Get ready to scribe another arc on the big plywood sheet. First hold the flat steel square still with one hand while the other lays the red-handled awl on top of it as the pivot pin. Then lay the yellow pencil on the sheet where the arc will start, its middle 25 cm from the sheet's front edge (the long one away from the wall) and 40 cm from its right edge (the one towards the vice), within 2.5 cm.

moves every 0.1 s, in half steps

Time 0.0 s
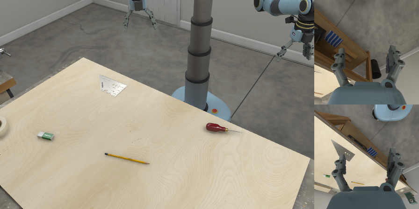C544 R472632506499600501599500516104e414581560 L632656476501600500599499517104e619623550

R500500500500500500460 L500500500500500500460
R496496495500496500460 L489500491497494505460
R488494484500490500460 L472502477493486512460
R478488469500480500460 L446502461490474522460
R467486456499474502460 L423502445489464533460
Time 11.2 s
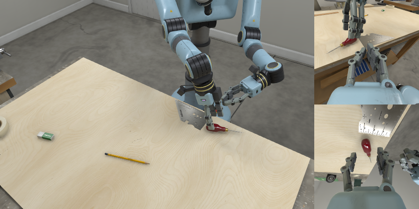C544 R542673406529595487541500591054e510626491 L557672430413528458457500590003e602662533

R503540499500496500500 L500500500
R501534498498496499500
R502528501498496499500
R500520500
R502510501
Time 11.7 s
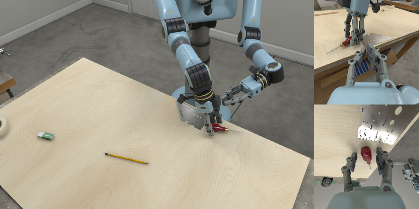C544 R543680405530594487538500593054e510626491 L557672430413528458457500590003e602662533

hold
R500500500
R500500500500500500466
hold
hold
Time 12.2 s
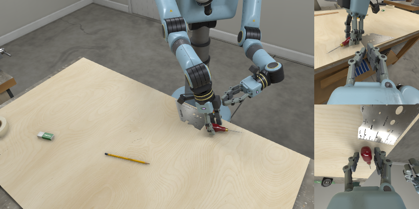C544 R543680405530594487538500592036e510626491 L557672430413528458457500590003e602662533

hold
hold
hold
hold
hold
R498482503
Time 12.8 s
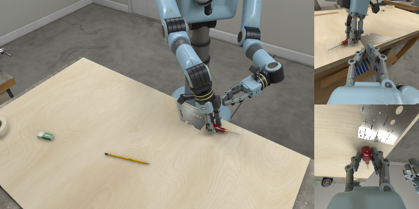C544 R543680405530594487538500592027e510626491 L557672430413528458457500590003e602662533

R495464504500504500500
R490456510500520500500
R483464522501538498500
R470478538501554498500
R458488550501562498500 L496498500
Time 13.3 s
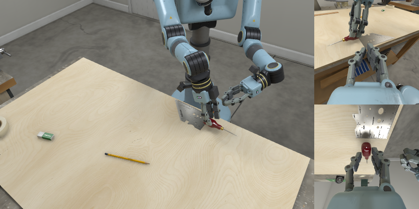C544 R539672409527594480558500581029e509638496 L557672430413528458457500590003e603662533

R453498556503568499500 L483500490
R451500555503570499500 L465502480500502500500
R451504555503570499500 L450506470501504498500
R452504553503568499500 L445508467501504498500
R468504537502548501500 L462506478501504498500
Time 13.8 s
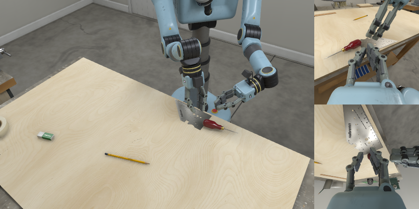C544 R527672423512594469594500535020e508657509 L548673424412528461459500591003e600654526

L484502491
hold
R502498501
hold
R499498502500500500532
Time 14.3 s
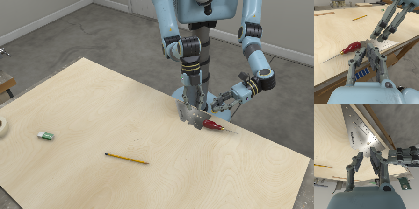C544 R525672425508595469597500526020e509658511 L546673423412529462460500592003e599652524

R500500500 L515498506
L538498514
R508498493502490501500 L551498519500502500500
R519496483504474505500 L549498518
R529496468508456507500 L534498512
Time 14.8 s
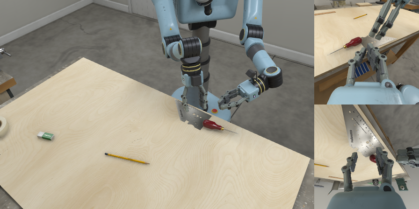C544 R527672423510595471594501533052e509656509 L554673426412529462460500592003e603656527

R537498459511440509500
R543494453513432510500
R544494451510430510500
R541494456509436509500
R534494464508446507500
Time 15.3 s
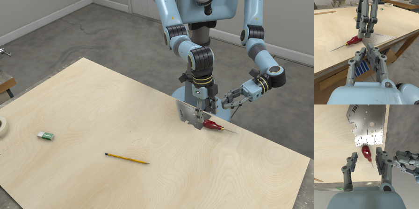C544 R537672412514598488562501578052e512634495 L556673426412529462460500592003e604657528

R523494476504464505500
hold
R501498498
hold
hold
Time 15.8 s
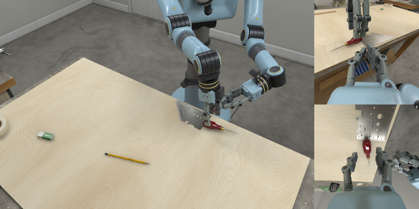C544 R540671409514599492549500587052e514622491 L556673427412529462461500592003e604657528

R500514500500500500500
R500530500
R500540500500498500500
R500538500
R502530501
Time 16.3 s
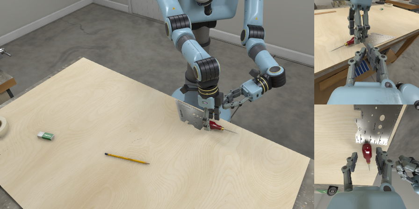C544 R540678409514599493549500587052e513623491 L556673426412529462461500592003e604657528

R502520501500500500500
R501510503
R500502500
hold
R500500500500500500469
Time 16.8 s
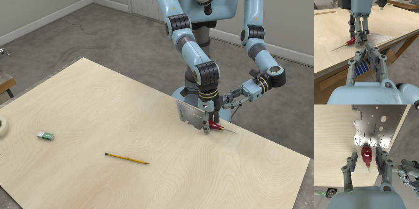C544 R540681409514599493549500587052e513622491 L556673427412529462461500592003e604657528

hold
hold
hold
hold
hold
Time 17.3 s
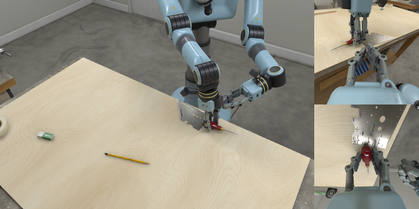C544 R540681409514599493549500587028e513622490 L556673427412529462461500592003e604657528

hold
hold
R498484503
R494468506500504500500
R489462512498520499500
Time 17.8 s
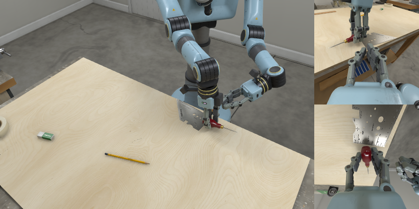C544 R539677409514599492550500586027e513625491 L556673426412529462461500592003e604657528

R483470522497536498500
R472484534496550495500
R465492542496560495500 L497498501
R459498548497564496504 L483500493
R458500550497566496500 L467502486499498502500
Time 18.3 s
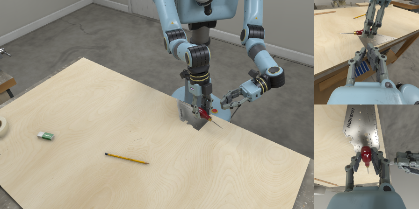C544 R531674418510598482584501554028e511645501 L554673425412528462461500592003e604656527

R456502549497566496500 L451502477
R457502547496566495500 L445506476
R461502545496562495500 L449508476498498499500
R465502542497556496500 L458516481
R472500534499540497500 L469518485
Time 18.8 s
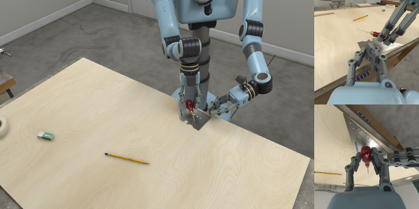C544 R522674428502597475600500508028e509658511 L543675420412527461460500592003e599648521

R482500524500524500500 L478520490500498500500
R490500513500512500500 L490520494
L495516497
hold
hold
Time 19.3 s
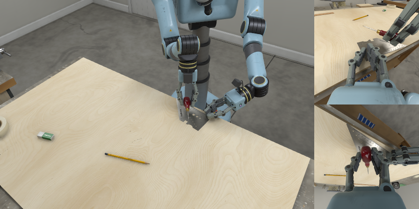C544 R520674432500597474600499497028e508661513 L540678419412526461459500591003e599642517

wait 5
R499500497
hold
hold
hold
R499518497509500500500
R500536496518500501500
R499538493516500500500
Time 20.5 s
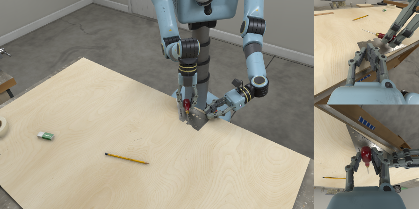C544 R520677431499598480600500497028e508659512 L540678419412526461459500591003e599642517

R500526496510500499500
R499512497
R499504497
hold
hold
R499500497
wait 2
R500500500
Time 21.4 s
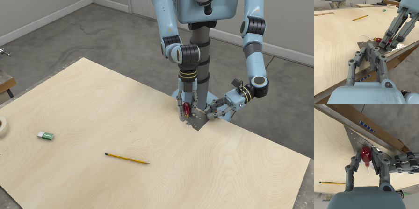C544 R520680431500599485600500497028e507658510 L540678419412526461459500591003e599642517

R500502500500500500514
hold
hold
hold
hold
R500488500496500500500
